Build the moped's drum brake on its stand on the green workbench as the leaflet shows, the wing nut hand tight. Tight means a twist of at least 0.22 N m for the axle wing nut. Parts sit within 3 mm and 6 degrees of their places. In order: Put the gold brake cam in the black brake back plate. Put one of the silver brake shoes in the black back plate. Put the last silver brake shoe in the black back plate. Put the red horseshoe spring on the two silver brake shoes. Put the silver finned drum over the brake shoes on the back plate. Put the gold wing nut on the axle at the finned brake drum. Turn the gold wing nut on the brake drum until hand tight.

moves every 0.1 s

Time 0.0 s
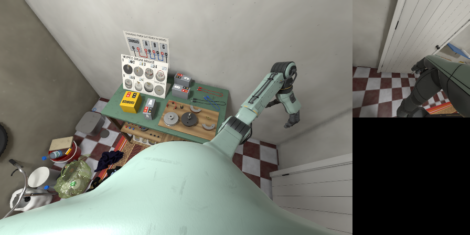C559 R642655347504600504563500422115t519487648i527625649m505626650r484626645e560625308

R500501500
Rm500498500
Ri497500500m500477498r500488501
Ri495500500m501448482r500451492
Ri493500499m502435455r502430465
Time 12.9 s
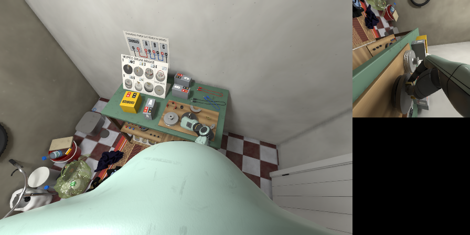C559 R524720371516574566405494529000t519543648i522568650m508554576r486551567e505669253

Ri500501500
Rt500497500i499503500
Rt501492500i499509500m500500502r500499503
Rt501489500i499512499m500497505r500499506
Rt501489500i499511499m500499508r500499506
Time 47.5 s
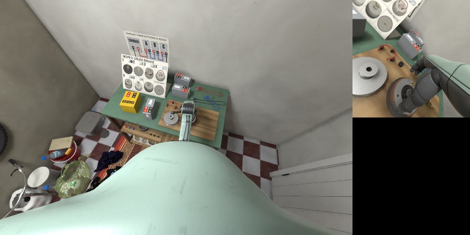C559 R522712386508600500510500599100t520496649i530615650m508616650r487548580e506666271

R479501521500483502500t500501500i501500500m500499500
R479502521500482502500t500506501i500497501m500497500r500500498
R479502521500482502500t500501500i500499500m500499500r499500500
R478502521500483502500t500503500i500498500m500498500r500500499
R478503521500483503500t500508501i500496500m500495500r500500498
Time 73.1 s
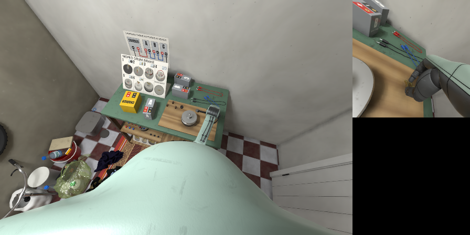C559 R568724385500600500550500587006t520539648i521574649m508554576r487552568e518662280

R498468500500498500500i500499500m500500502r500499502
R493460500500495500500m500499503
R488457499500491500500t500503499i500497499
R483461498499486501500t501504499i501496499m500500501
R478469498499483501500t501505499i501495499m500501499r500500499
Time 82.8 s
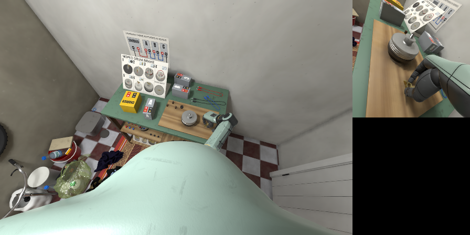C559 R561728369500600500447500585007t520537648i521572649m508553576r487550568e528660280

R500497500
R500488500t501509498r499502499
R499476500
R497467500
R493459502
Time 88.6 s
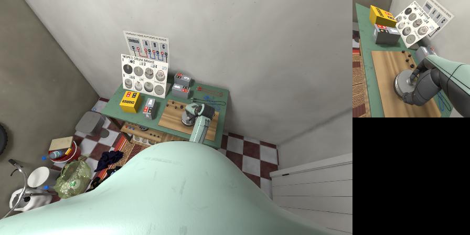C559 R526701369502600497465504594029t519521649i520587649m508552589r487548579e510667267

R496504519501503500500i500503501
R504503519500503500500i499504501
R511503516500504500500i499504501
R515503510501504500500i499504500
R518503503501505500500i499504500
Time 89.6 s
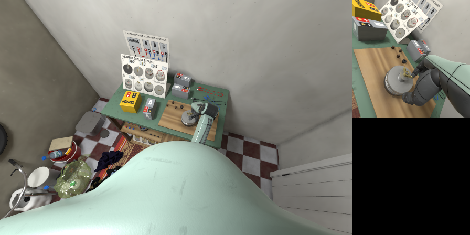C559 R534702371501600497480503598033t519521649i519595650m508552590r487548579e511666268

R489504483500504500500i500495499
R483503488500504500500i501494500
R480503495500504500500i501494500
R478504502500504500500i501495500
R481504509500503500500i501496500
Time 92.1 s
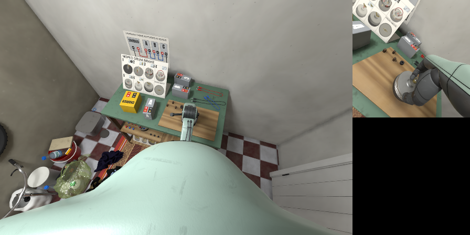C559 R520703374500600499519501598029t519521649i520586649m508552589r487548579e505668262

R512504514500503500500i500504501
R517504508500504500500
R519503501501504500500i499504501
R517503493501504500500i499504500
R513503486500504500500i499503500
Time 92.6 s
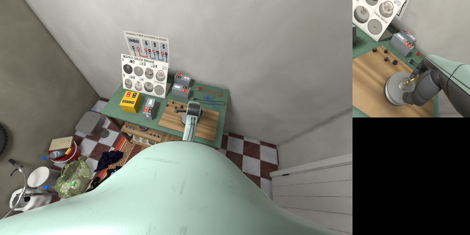C559 R528703376500600499526501597031t519521649i520591651m508552590r487548579e506667265

R507503483500504500500
R500503481500504500500
R493503481500505499500i499498500
R486503485500505499500i499496500
R481504492500504500500
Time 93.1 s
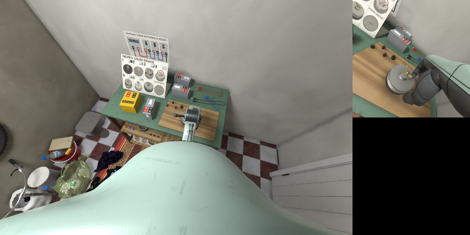C559 R527703367500600500534500594033t519521649i518595650m508552590r487548579e504669256

R479504499500503500500i501494499
R481503506499503500500i501494499
R483503513499504501500i501494499
R488503518500504501500
R496504520500503500500
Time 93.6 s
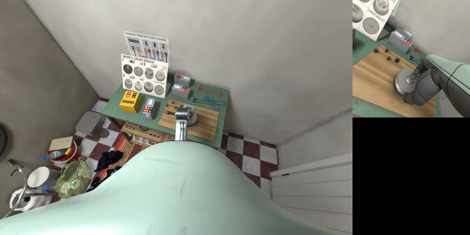C559 R518703371500600499542501591029t519521649i519587649m508552589r487548579e503668259

R504504520500503500500
R510504517501504500500i500503501
R516503511501504500500i500504501
R519503503500504500500i500505501
R515503499500503500500
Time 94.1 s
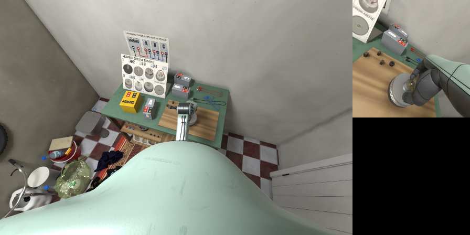C559 R524703378500600500548501588030t519521649i520588650m508552589r487548579e504667266

R507503499i499504500
Ri499503500
hold
Ri499502500
R501503501500498500500
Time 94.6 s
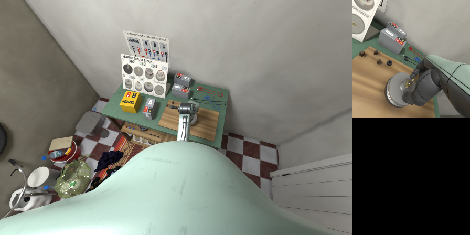C559 R526703378500600500548500588032t519521649i520592650m508552590r487548579e505667266

R503504503500492500500i499501500
R503505504500488500500i499500500
R503505505500488500500i500499500
R502504504501491500500i500498500
hold
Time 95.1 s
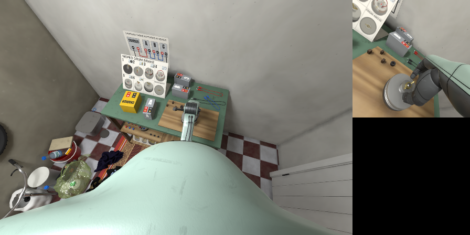C559 R527704380500600500532500595032t519521649i519592650m508552590r487548579e506667267

R500503500500499500500
hold
R500503500t500503500i500496500
Rt500507500i500493500
Rt500510500i501490500
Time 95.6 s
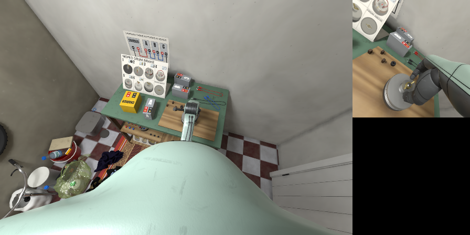C559 R527704380500600500532500595025t519525649i520587650m508552589r487548579e506667267

Rt500511500i501489500
Rt500504499i500494499
Rt501515496i502483496m500500497r500501498
Rt499500500i500498500m500501500r500500501
Rt500500501i500500501m500500501r500500501
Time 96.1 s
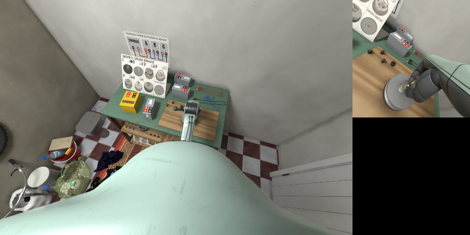C559 R527704380500600500532500595008t519536648i521575649m508553588r487548579e506667267

Rt502503500i501495499m500500501r500499500
Rt503520494i504479493m500500496r500500496
R500503500500504500500t502524492i504476491m500500496
R500503500500511500500t502514496i502484495m500500496r500500496
R499503499500516500500t502511497i501488496m500500496r500500497
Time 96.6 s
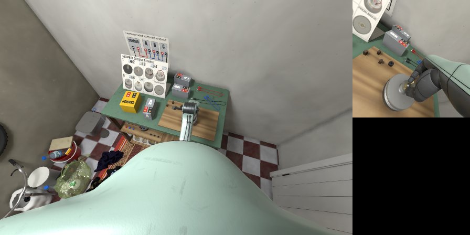C559 R527704380500600500542500591004t519539647i522572649m508553585r487548575e505667268

R499503499500518500500t502507498i501492498r500500497
R499503500500518500500t502504499i501494498m500500496r500501497
R499503500500518500500t502502500i500497499m500500496r500501497
R499503500500518500500t503501500i500498499r500501497
R499503499499518500500t503500500i500499500r500501498
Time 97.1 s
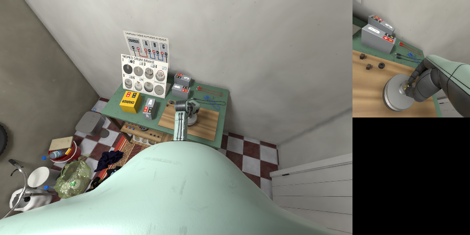C559 R527704380500600501570500571006t519538648i521573649m508553579r487549570e504666271

R499503499499518500500t503499500i499500500m500500501r500501501
R500503500500518499500t502498500m500500503r500500503
R500504500500518499500t501498501i499500500m500500504r500499504
R499503500499518500500m500500504r500499503
R499503500499518500500t501501500i500499500m500500503
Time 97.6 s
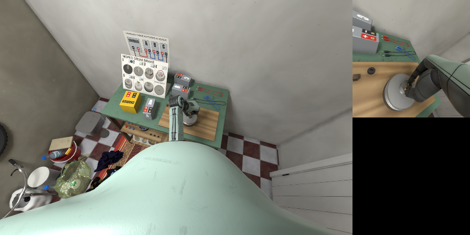C559 R527704380500600500590500543009t518535648i521575650m508552583r487549574e502664277

R500504500499518500500i500499500r500500501
R500504500500518500500i500500499r500500501
R500503500500518500500t503501500i500501500m500500501
R500503500499518500500m500500502r500500502
R500503501499518500500t504504500i500497500m500500501r500500501
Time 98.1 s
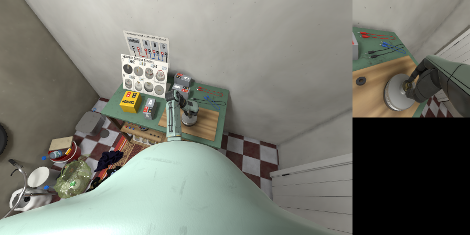C559 R527704380500600500599500510010t515535648i522575650m508552585r487549576e501661287

R500503501500518500500t505509498i500493498m500500498r500500498
R500503500500518500500m500500496r500500497
R500503500499514500500t507507499i500495499r500500497
R500503500499507500500t507505500i499497500m500500496r500501497
Rt508504500
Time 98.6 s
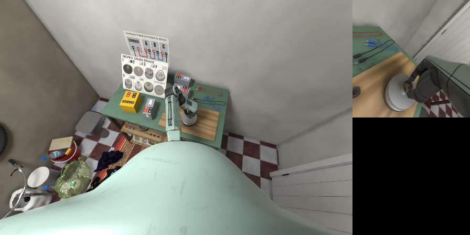C559 R527704380500600500599500488009t512535648i522574650m508553581r487550572e500657294

Rt508504500i499498499
Rt508504500i499499499m500500501r500500501
R500504499500497500500t508503500i499500499m500500503r500499502
R500503499500488500500i499501500m500500504r500499503
R500503498500483501500t508502500m500500504r500499503
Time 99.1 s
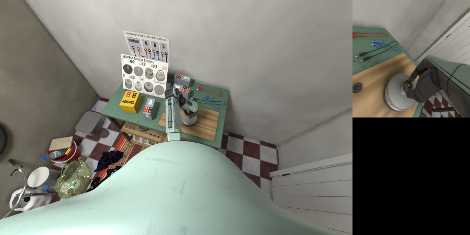C559 R527704380500600500600500501009t514535648i522575650m508552583r487549574e500659291

R500503499500484500500t506504500i499498500
R500499499500488500500t504502500i499500500m500500502r500500502
R500493500500492500500t503495500i499506500m500500503r500500503
R500484499501496500500t502496500i499504500r500500504
R500477497503498499500t502493500i499508500m500500503
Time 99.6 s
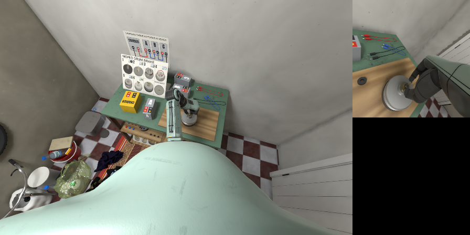C559 R527698380500600501598500518014t519532648i521579650m508552587r487549578e501661286

R499476492507499498500t501492500i499509500m500500503r500500502
R497476486512499497500t500489500i499511500
R496479482515498497500t500489500i499511500
R496484480517498497500t500488500i500511500
R496489480518499496500t500488500i500511500
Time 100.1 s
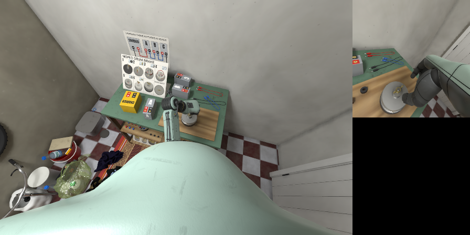C559 R526685372506596527597489520038t520517648i520596650m508552590r487549580e500666270

R496492480518500496500t500488500i500511500
R497493481517500497500t500489500i500511500
R497494481518501498500t500489500i500511500
R496495481517501498500t500489500i500511500
R496496482516501498500t500488500i500511500
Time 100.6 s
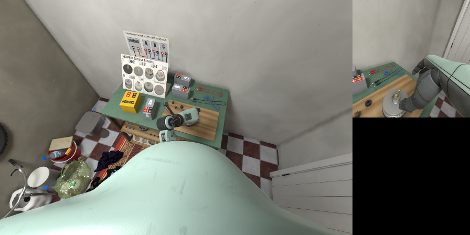C559 R524679363511582556597478513064t519499648i519613650m508552590r487549580e502669245

R497497486513501499500t500488500i500511499
R498499491510501500500t500490499i500510498
R499501495506500500500t500494499
Ri500503499
hold
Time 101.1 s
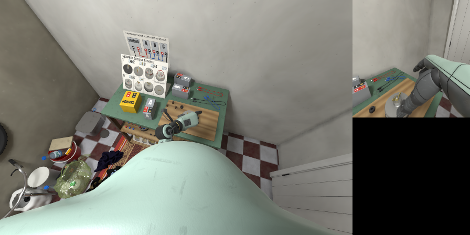C559 R523677360512574566597476510083t519487648i519625648m508552590r487549580e505668235

hold
hold
hold
hold
hold
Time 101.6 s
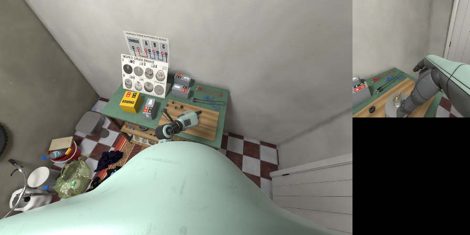C559 R523677360512575566597476510083t519487647i519625648m508552590r487549580e505668235

hold
hold
hold
hold
hold
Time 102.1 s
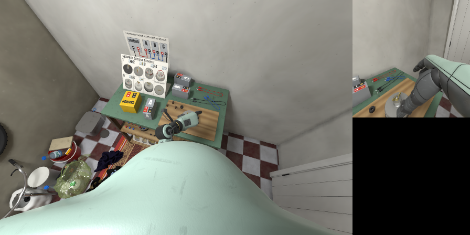C559 R523677360512575566597476510083t519487647i519625648m508552590r487549580e505668235

done
